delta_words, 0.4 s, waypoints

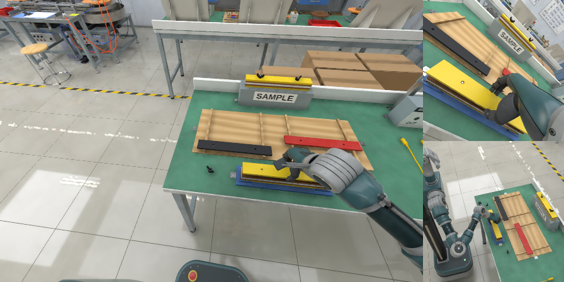R 255 511 282, 1 100 0, 13 0 99, 38, tips 15 20 125, 24 73 125, 6 73 125, -10 43 56, -22 42 51. Base. Camera 572, 0 78 63, 100 0 0

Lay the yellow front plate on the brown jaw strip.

R left 1 down 14 near 1 tipnear 2 close 15t503529492i498487497m499486495r500500500l501499501
